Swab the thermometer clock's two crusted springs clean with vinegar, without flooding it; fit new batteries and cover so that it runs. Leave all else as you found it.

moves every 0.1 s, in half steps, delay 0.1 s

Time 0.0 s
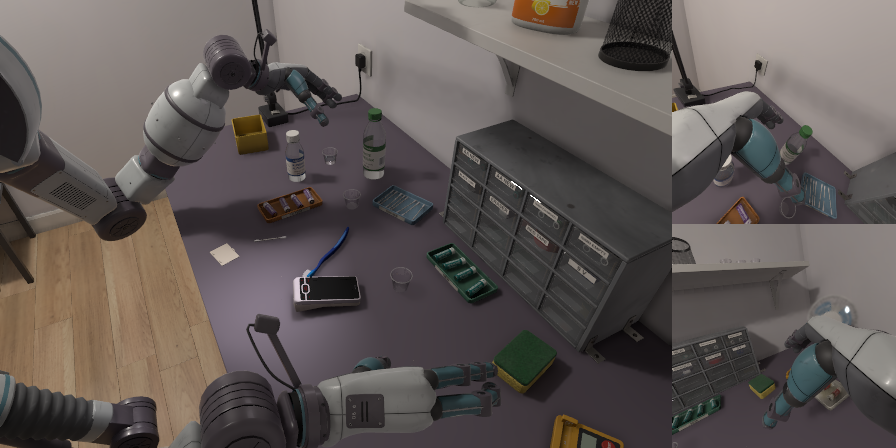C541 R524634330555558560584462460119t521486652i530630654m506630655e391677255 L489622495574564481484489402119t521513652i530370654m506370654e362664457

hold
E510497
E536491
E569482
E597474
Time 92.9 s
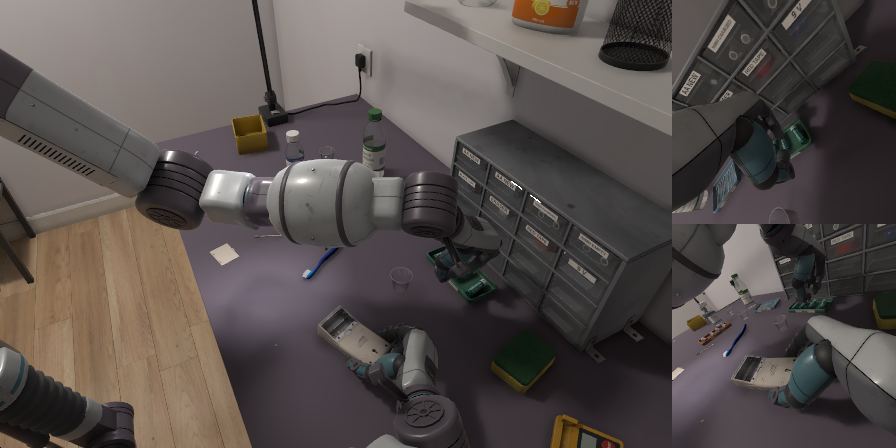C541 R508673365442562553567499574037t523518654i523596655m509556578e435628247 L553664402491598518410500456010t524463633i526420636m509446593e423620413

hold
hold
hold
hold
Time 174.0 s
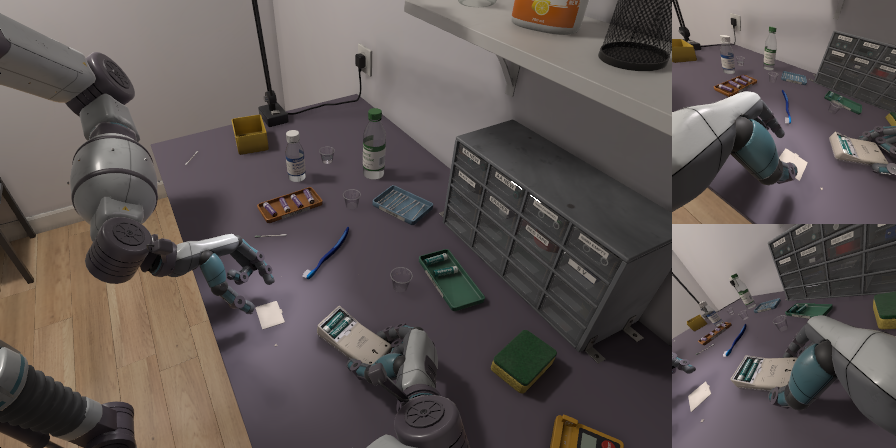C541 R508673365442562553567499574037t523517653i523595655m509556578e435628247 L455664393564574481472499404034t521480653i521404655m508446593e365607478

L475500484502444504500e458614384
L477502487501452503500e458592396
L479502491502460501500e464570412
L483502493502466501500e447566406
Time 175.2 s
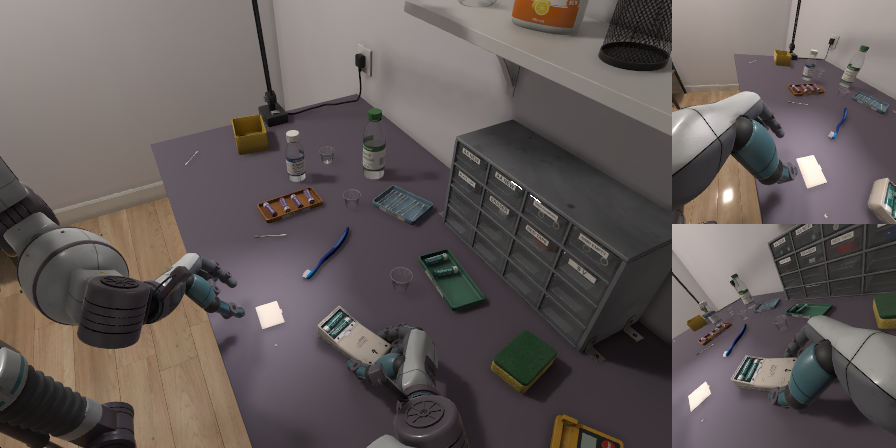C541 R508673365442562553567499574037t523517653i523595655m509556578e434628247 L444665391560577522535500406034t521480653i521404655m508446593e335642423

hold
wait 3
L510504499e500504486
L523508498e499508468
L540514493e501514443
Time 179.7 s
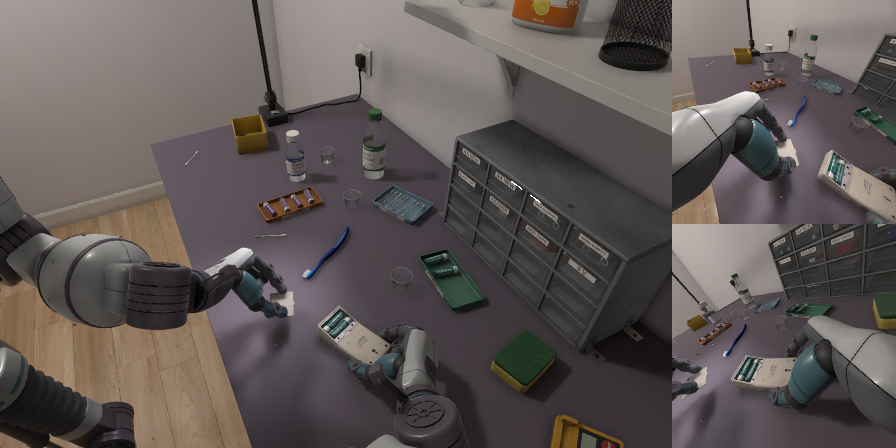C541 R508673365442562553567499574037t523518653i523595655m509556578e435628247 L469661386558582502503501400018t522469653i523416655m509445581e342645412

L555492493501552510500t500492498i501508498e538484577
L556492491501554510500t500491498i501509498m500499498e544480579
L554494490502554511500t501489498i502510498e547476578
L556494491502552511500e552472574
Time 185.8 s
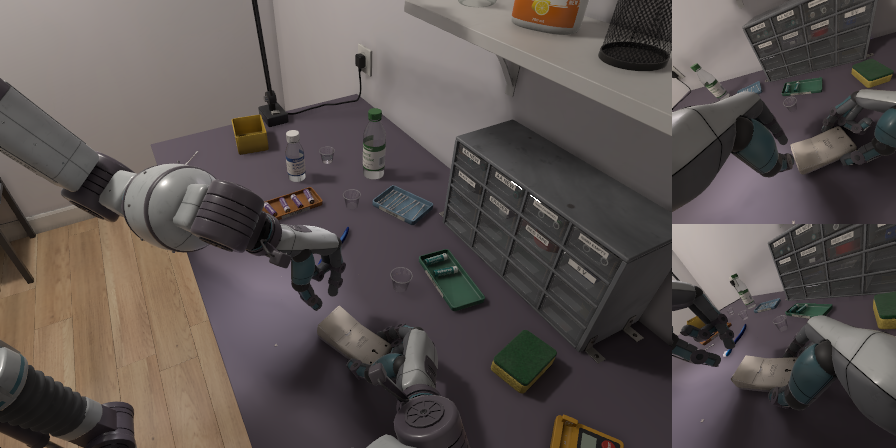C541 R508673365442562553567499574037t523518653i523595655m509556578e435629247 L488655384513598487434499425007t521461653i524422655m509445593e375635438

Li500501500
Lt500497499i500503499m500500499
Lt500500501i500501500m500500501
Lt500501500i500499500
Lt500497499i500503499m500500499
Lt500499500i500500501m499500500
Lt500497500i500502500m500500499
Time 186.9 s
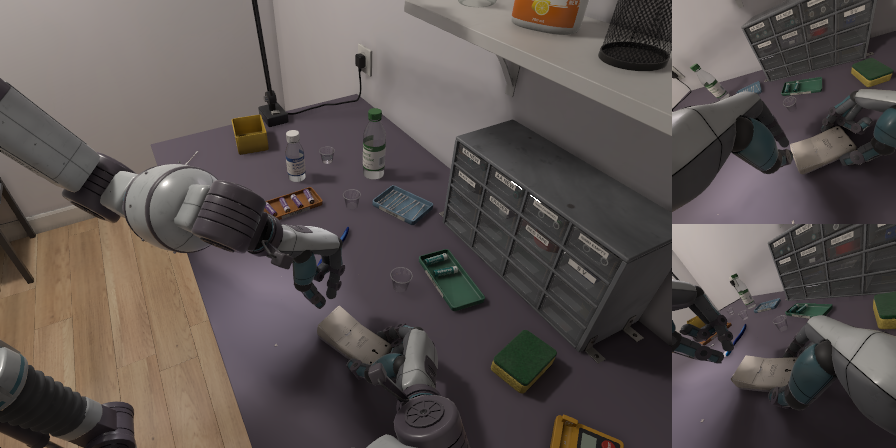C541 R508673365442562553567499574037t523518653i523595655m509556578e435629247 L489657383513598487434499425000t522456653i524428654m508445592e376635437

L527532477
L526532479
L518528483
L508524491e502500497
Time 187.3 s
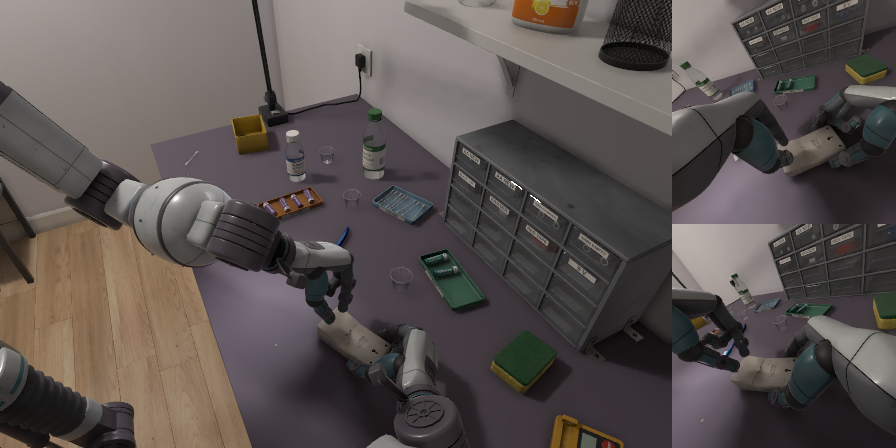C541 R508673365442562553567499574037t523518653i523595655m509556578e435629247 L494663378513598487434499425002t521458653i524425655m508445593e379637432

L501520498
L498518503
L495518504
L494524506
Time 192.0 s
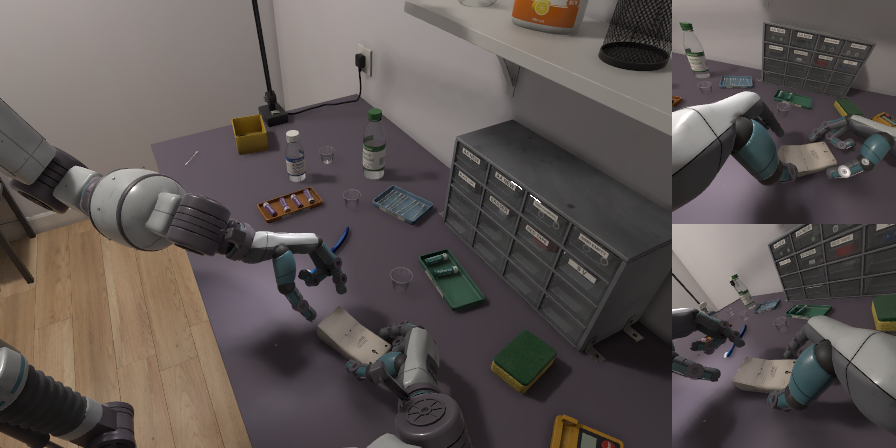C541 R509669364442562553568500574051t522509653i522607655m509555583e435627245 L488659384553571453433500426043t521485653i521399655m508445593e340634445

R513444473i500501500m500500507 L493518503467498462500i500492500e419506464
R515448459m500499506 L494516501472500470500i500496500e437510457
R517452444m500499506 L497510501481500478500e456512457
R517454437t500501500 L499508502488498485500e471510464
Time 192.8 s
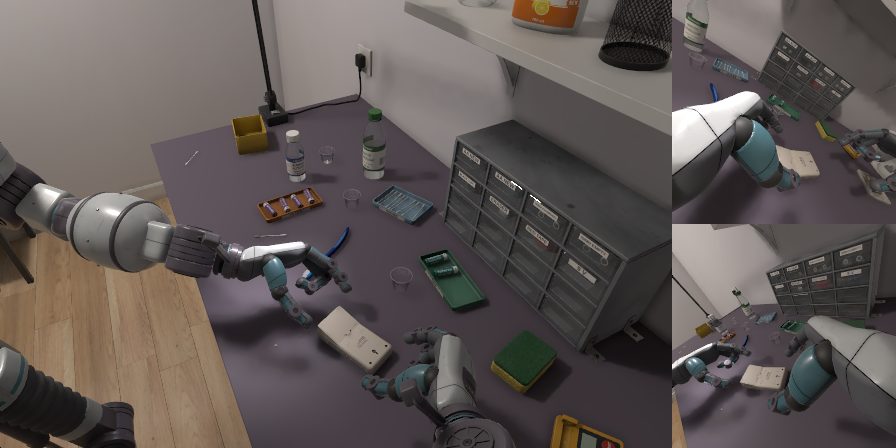C541 R515650344442562553568500574053t522508653i522608655m508554593e437618230 L488661384567544440433500426055t521493653i521391655m508445593e326635436

R503492488
hold
hold
hold
hold
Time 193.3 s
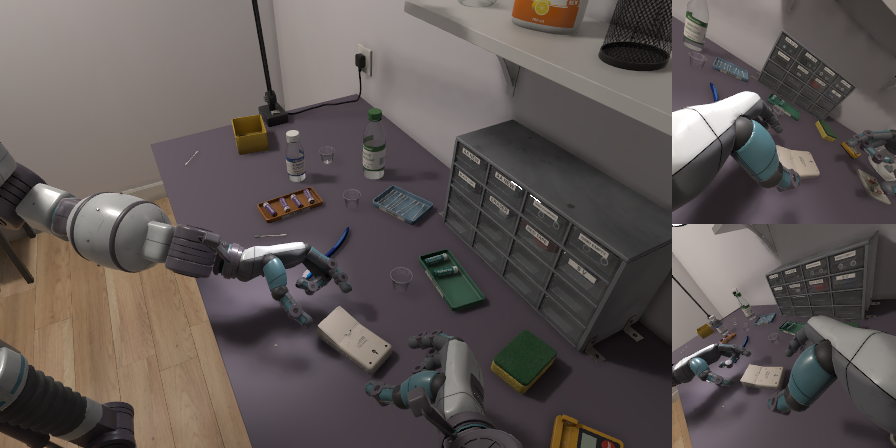C541 R516648343442562553567500574053t522508653i522608655m508554593e437617229 L488661384567544440433500426055t521493653i521391655m508445593e326636436

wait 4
R496500499
R494496498 L500500500
R492496497 L500498500
R494496498
hold
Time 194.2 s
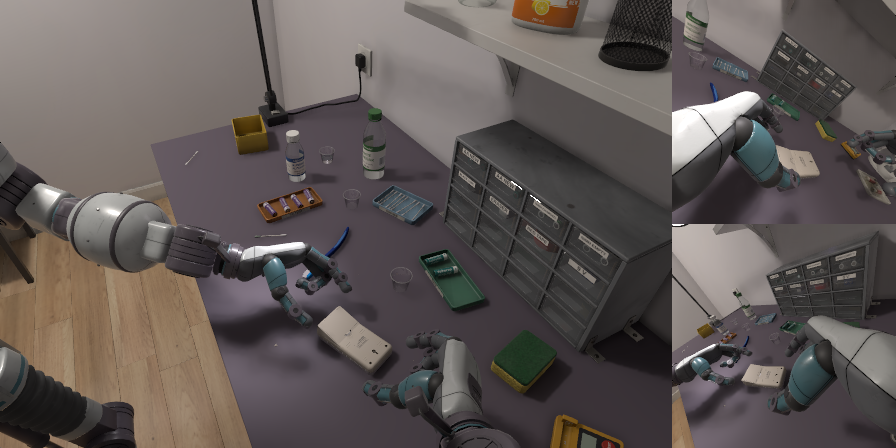C541 R514648342442562553567500574053t522508653i522608655m508554593e437617228 L488661384567544440433500426055t521493653i521391655m508445593e326636436

hold
hold
L508516491
L515534484
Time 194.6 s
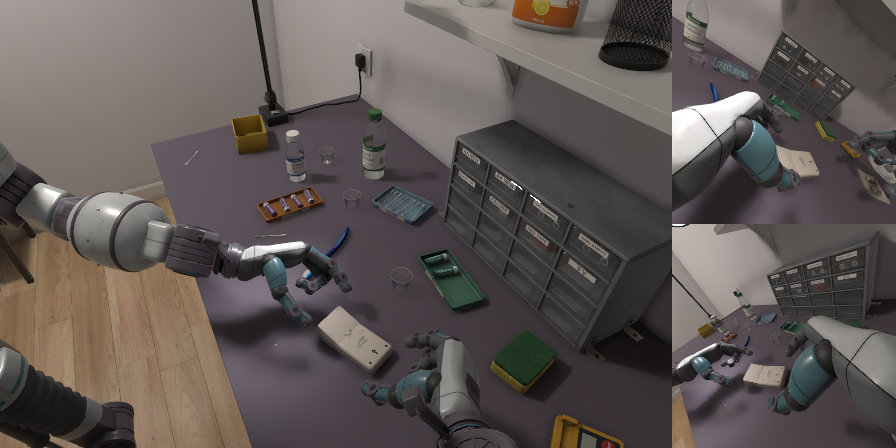C541 R514648342442562553567500574053t522508653i522608655m508554593e437617228 L488662384567544440433500426055t521493653i521391655m508445593e326636435

L513544484
L507544493
L501538498
L498530499
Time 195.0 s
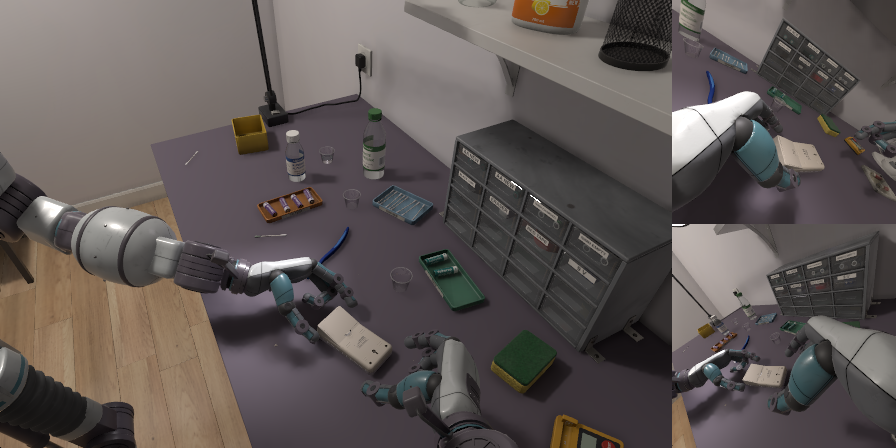C541 R514648342442562553567500574053t522508653i522608655m508554593e437617228 L490671381567544440433500426055t521493653i521391655m508445593e327639428

L498516499
hold
hold
hold
Lt500496500i500504500
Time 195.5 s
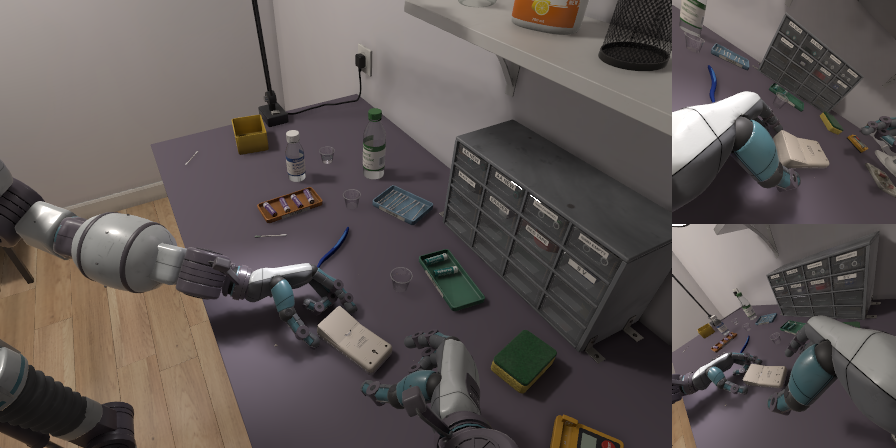C541 R514648342442562553567500574053t522508653i522608655m508554593e437617228 L490673381567544440433500426054t521493653i521391655m508445593e327639427

Lt500492500i500507500
Lt500489500i500510500
Lt500488500i500511500
Lt500490500i500511500
Lt500502500i500502500
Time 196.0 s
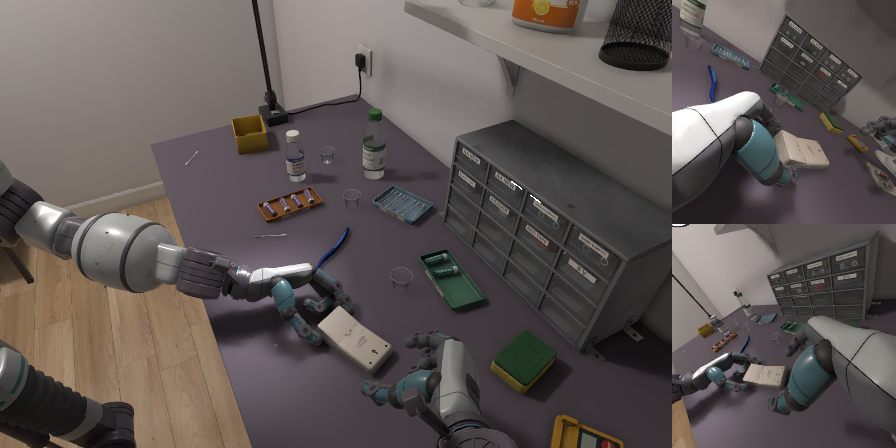C541 R514648342442562553567500574053t522508653i522608655m508554593e437617228 L490673381567544440433500426039t521483653i521401655m508445593e327639427

Lt501489499i502513499m500500498
Lt502474495i504526495m500501496
Lt503462491i505536491
Li505535491m500500496
Lt503461491i505538490m500500496
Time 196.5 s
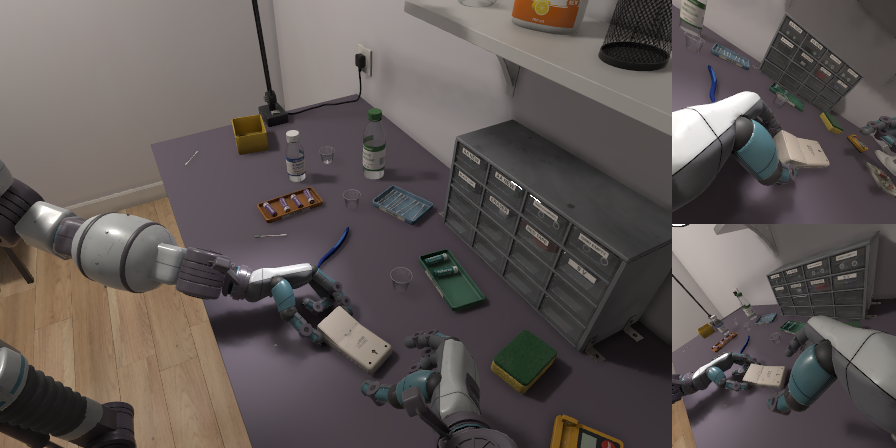C541 R514648342442562553567500574053t522508653i522608655m508554593e437617228 L490673381567544440433500426036t521481653i521404654m509446589e327639427

Li506538490m500500496
Lm500500496
hold
Lm500500496
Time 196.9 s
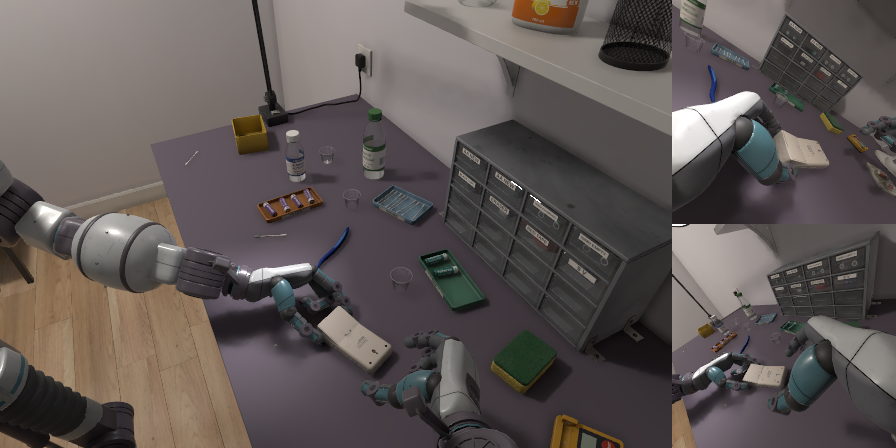C541 R514648342442562553567500574053t522508653i522608655m508554593e437617228 L490673381567544440433500426036t521481653i521404654m509446584e327639427

hold
Lm500500496
hold
Lm500499498
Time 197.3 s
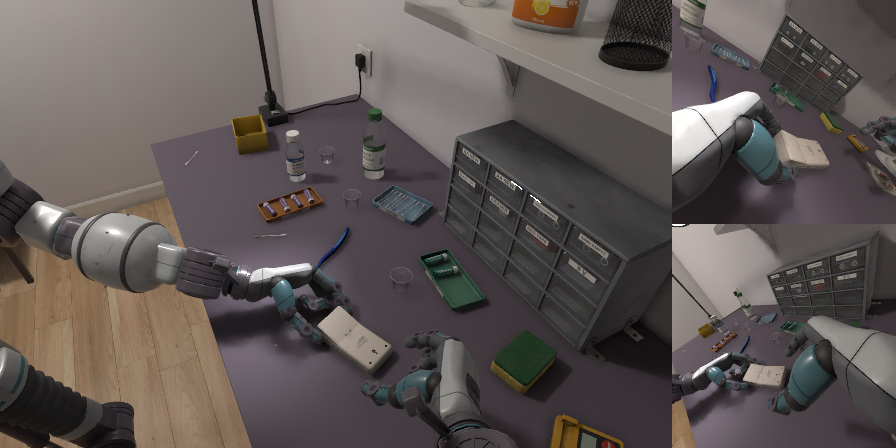C541 R514648342442562553567500574053t522508653i522608655m508554593e437617228 L490673381567544440433500426036t521481653i521404654m509446580e327639427

hold
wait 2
L500474500502502501500e509492527
L502444501507504504500
L506424506519516515500e549464608
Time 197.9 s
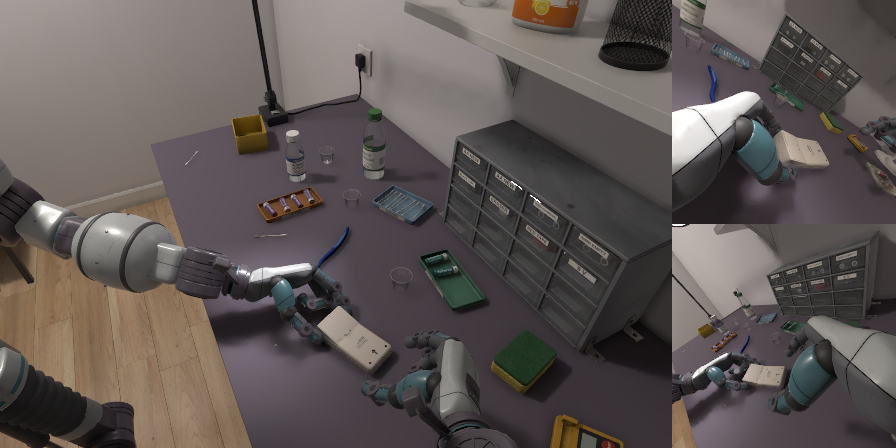C541 R514648342442562553567500574053t522508653i522608655m508554593e437617228 L490670381566545440433500426036t520481653i521404654m509445579e328638432

L506422509531528525500e577448631
L506424509540538531500e593444625
L506428506544542531500e599450598
L502438504546544528500e605446588
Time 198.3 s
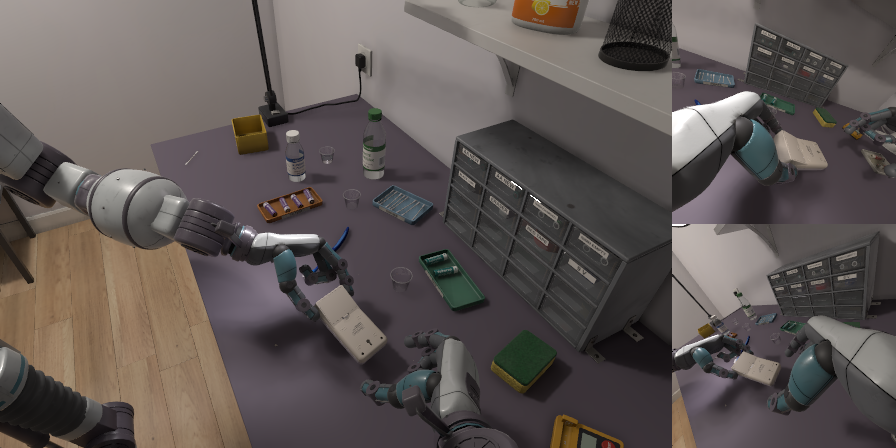C541 R514648343442562553567500574053t522508653i522608655m508554593e437617228 L491655383545568442420503441036t520481653i521404654m509445579e345628454

L503444502548546522500
L502456504548546515500
L501468506548548510500
L501472506548548507500
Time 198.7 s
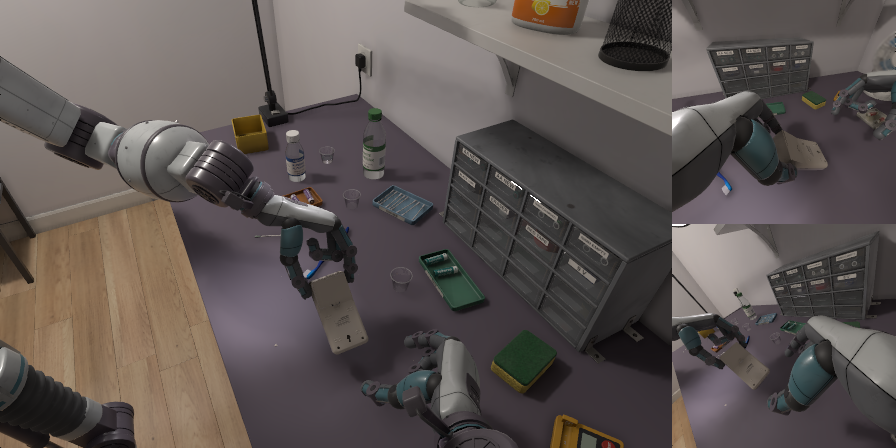C541 R514648342442562553567500574053t522508653i522608655m508554593e437617228 L490646384519590460405507470036t520481653i521404654m509445579e365616469

L502472504549548506500
L499476502547548505500
R500500500 L497480501547548502500
L497484501544548498500e555454522
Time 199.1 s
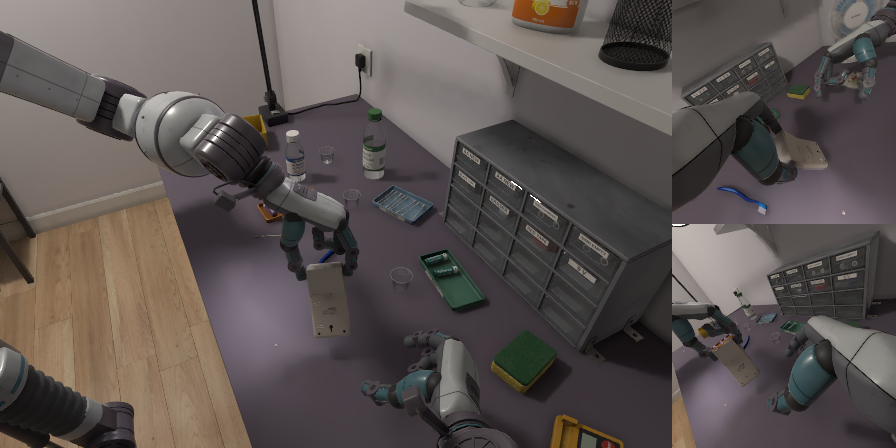C541 R514648342442562553567500574053t522508653i522608655m508554593e437617228 L489641386507599490400508506036t520481653i521404655m509445579e380606475

L494488501543546492500e542458520
L493492503543546485500
L489498502541546481500
L488504504537546476500
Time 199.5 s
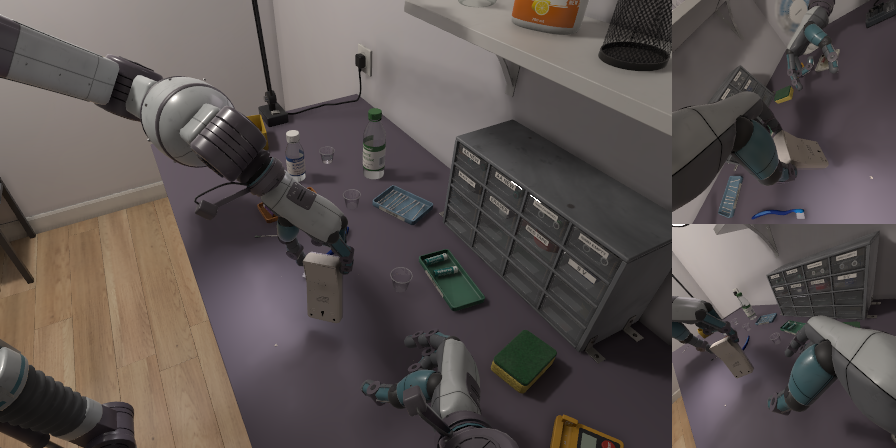C541 R514648342442562553567500574053t522508653i522608655m508554593e437617228 L488639388516597519409507541036t520481653i521404655m509445579e386599479

L486508507534544470500t505461490m500499500
L483512508534546467500
L483514508534546467500
L486514510534546467500e459472530
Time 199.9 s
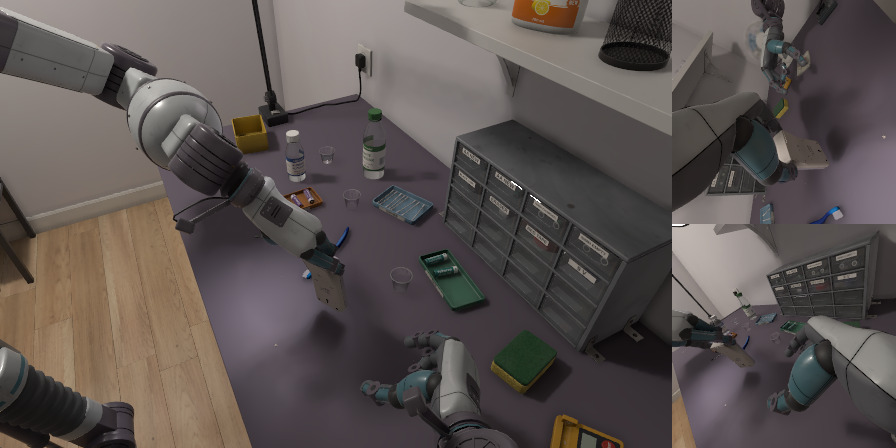C541 R514648342442562553567500574053t522508653i522608655m508554593e437617228 L486640389544583533429510570037t522481653i521404655m509444579e378595485

L486516510532546466500e459470530
L488518511530548465500
L487526513529546464500
L488536514522542462500
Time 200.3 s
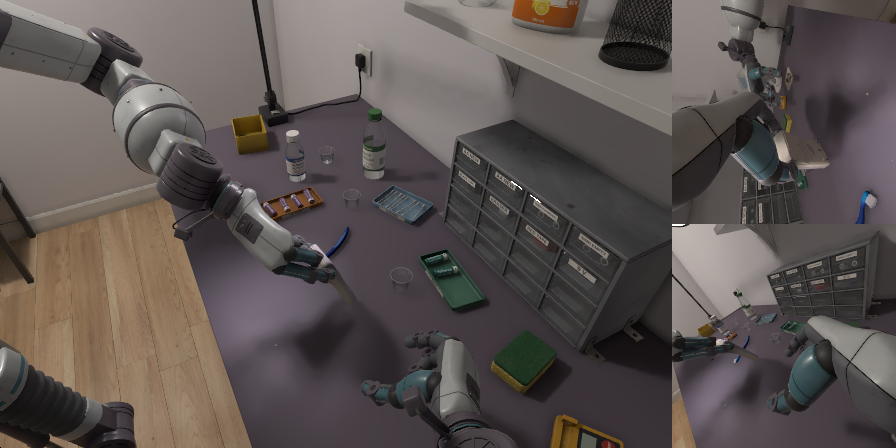C541 R514648342442562553567500574053t522508653i522608655m508554593e437617228 L485643391574560531459504591037t522481653i521404655m509444579e369590490

L487550513515540462500
L482560512510534473500
L478566512506526487500
L478562505500516507500
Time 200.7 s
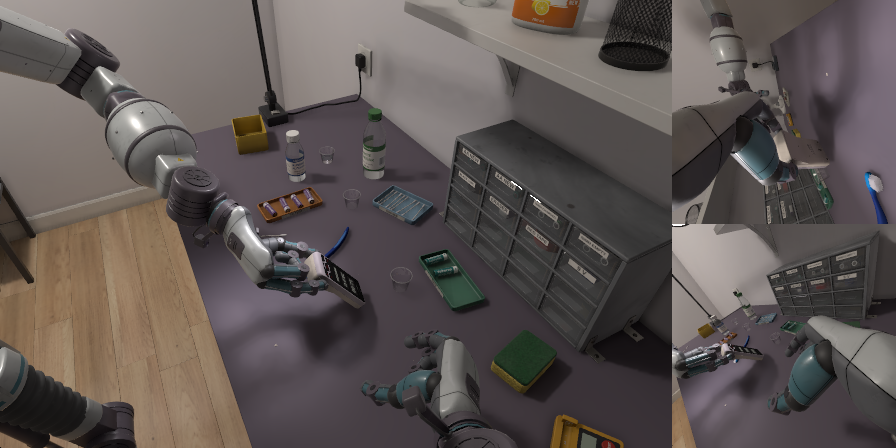C541 R514648342442562553567500574053t522508653i522608655m508554593e437617228 L483653393591539514485500599037t522481653i521404655m509444579e355594489

L477558499497506527500e529474514
L482550498495502537500e562454522
L487548498496500543500t503462491e578446523
L492538502498500537500e573452519
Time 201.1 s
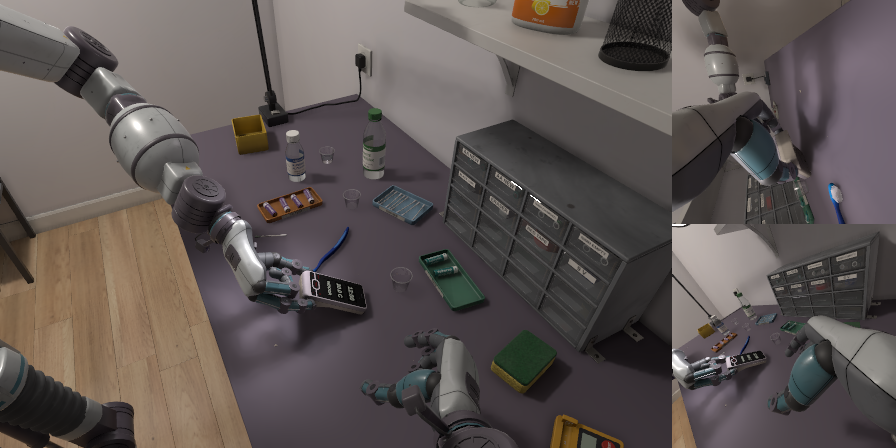C541 R514648342442562553567500574053t522508653i522608655m508554593e437617228 L478665393583555508490500600037t522481653i521404654m509444579e364587492

L496524502498500525500e554464512
L497516501497500515500
L500504500
hold
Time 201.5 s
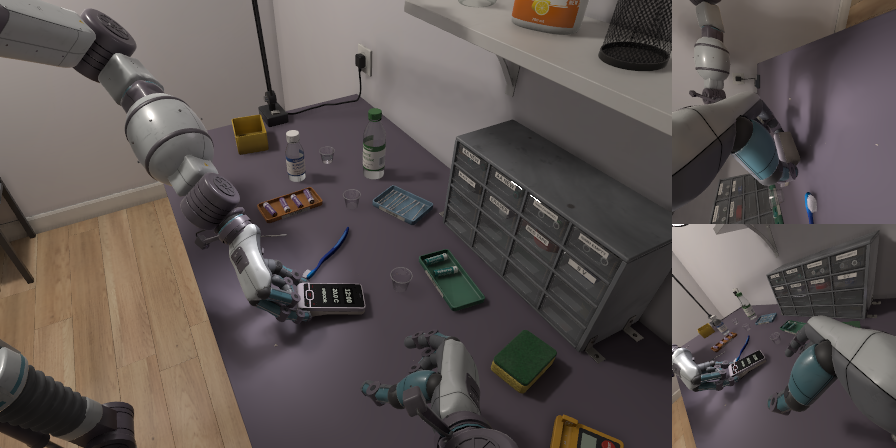C541 R514648342442562553567500574053t522508653i522608655m508554593e437617228 L477670393574566507490500600037t522481653i521404654m509444579e370583494

hold
hold
L502500501502500501500t501474495i503526495
Lt500494500i501506500
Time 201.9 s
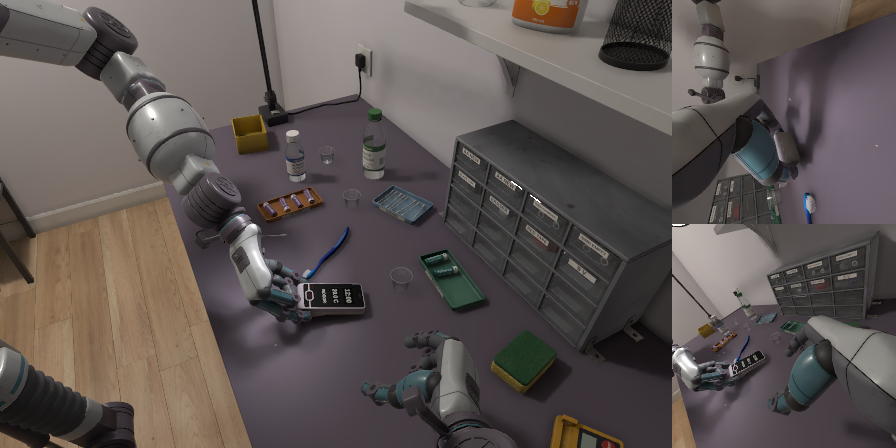C541 R514648342442562553567500574053t522508653i522608655m508554593e437617228 L477670393574567507490500600037t522481653i521404654m509444579e371583494

Lt500501500i500499500
hold
Lt500500499i500499500
hold
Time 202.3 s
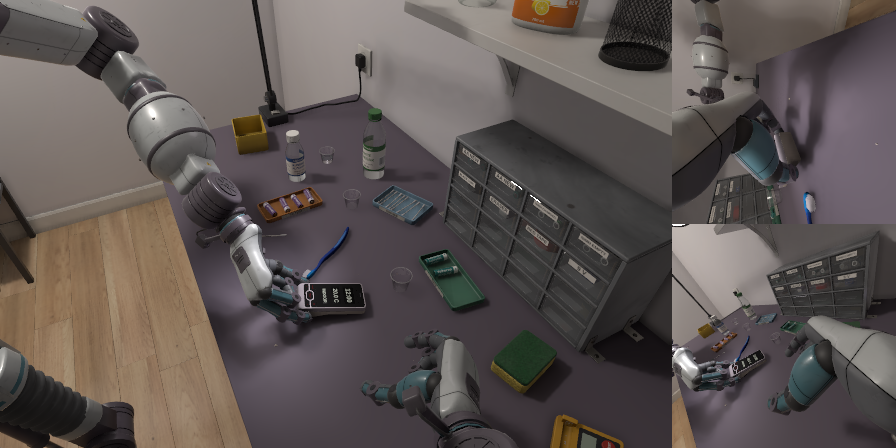C541 R514648342442562553567500574053t522508653i522608655m508554593e437617228 L477670393574567508490499600040t522483653i521401655m509444579e371582494

Lt500503500i500497500
Lt500507500i500493500m500501505
Lt500510500i501489500m500502509
Li500490500m500502509
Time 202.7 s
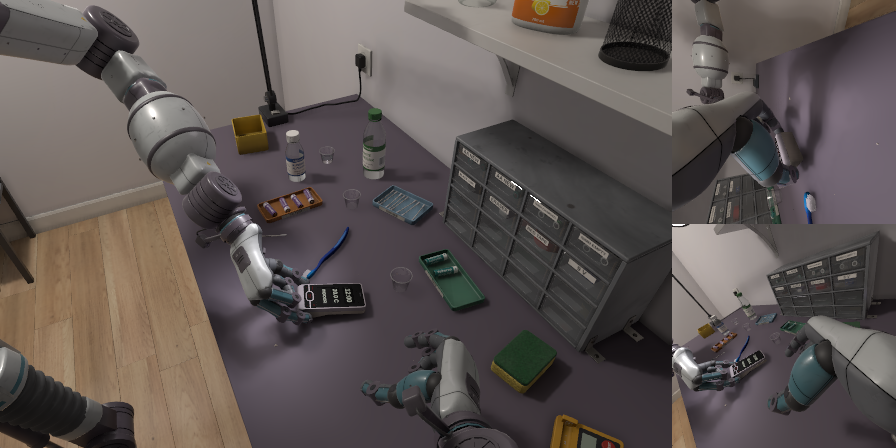C541 R514648342442562553567500574053t522508653i522608655m508554593e437617228 L477670393574567508490499600047t522488653i521397655m509445581e371582494

Li500495500m500500508
Lt500501500i499500500m500500506
Li500501500
Li500501500
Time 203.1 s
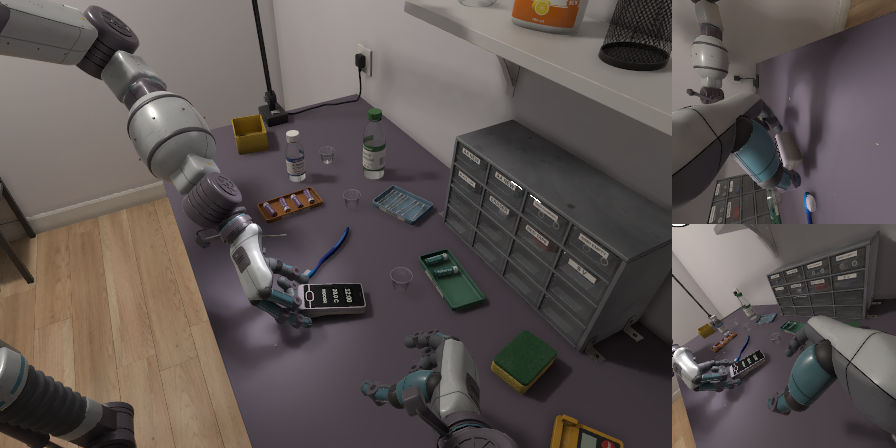C541 R514648342442562553567500574053t522508653i522608655m508554593e437617228 L477670393574567508490499600055t522494653i521390655m509446591e371582494

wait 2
L496492499
L489482498
L482464498
L478452497
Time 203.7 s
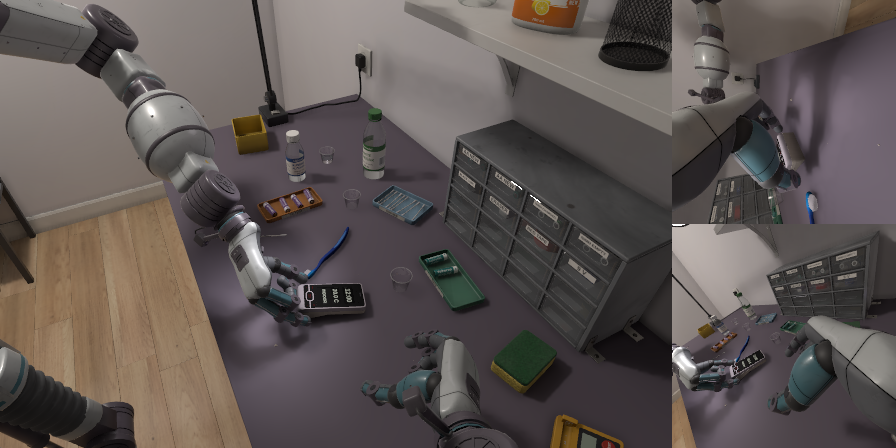C541 R514648342442562553567500574053t522508653i522608655m508554593e437617228 L475668393574567508490499600055t521494653i521391655m509446592e370580495

L475438498
L478430497
L487422501
L497420501
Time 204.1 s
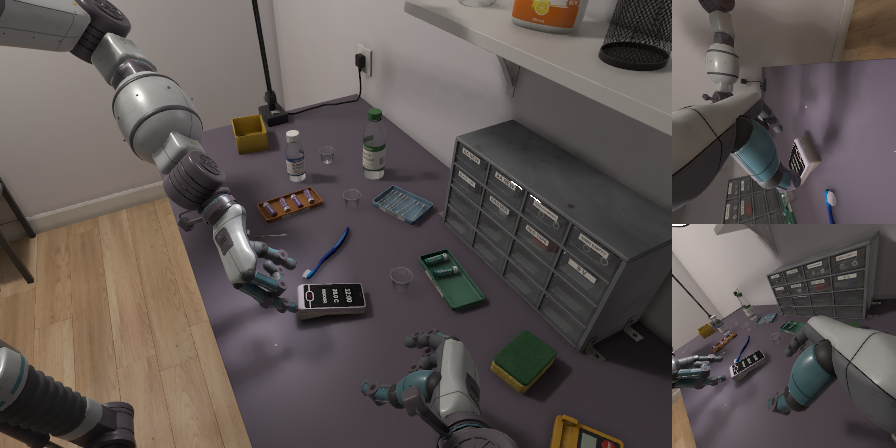C541 R514648342442562553567500574053t522508653i522608655m508554593e437617228 L471655392574567508490499600055t521494653i521391655m509446592e368572499

L500446500
L501480498
hold
L502500501
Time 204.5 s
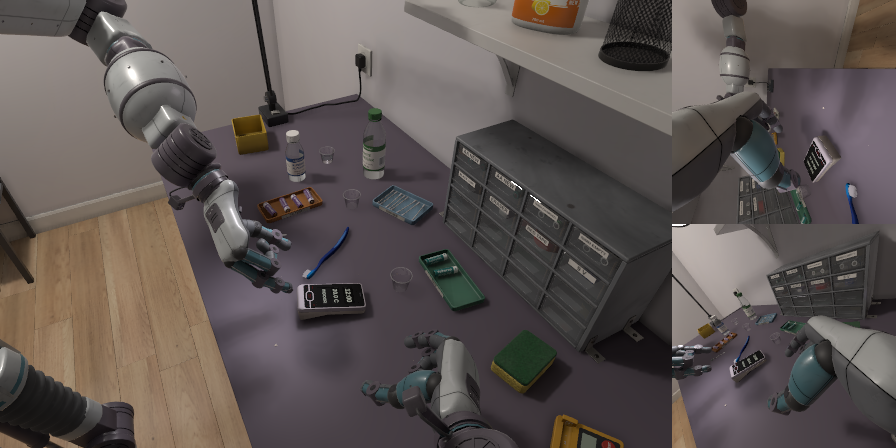C541 R514648342442562553567500574053t522508653i522608655m508554593e437617228 L470645392574567508490499600055t521494653i521391655m509446592e368567501

hold
hold
hold
hold
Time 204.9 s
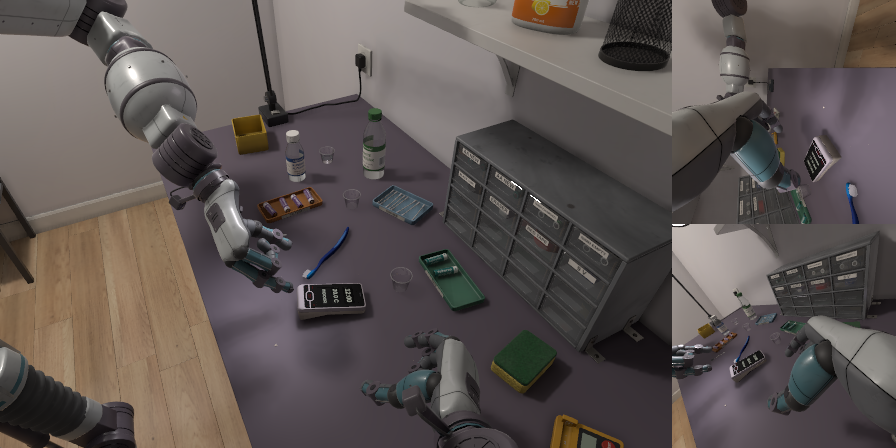C541 R514648342442562553567500574053t522508653i522608655m508554593e437617228 L471645392574567508490499600055t521494653i521391655m509446592e368567501

hold
hold
hold
hold
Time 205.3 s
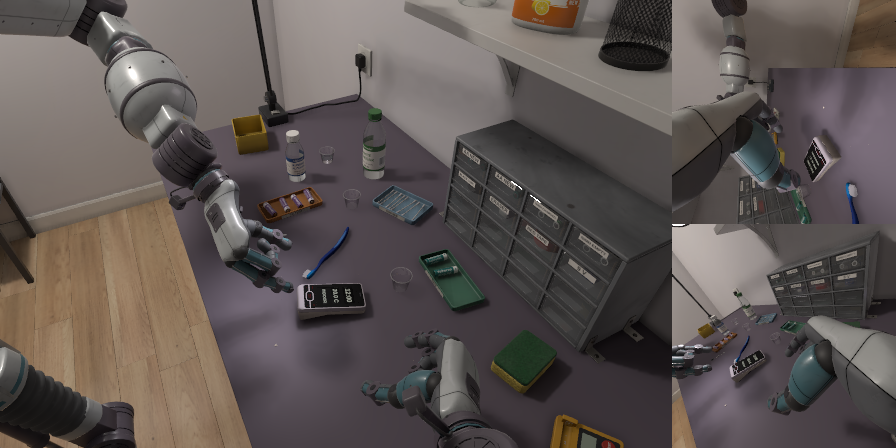C541 R514648342442562553567500574053t522508653i522608655m508554593e437617228 L471645392574567508490499600055t521494653i521391655m509446592e368567501

hold
hold
hold
hold
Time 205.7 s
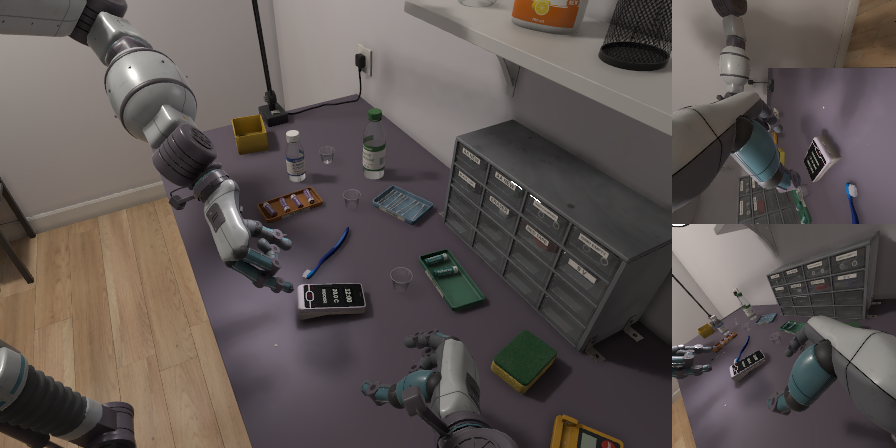C541 R514648342442562553567500574053t522508653i522608655m508554593e437617228 L471645392574567508490499600055t521494653i521391655m509446592e368567501

done
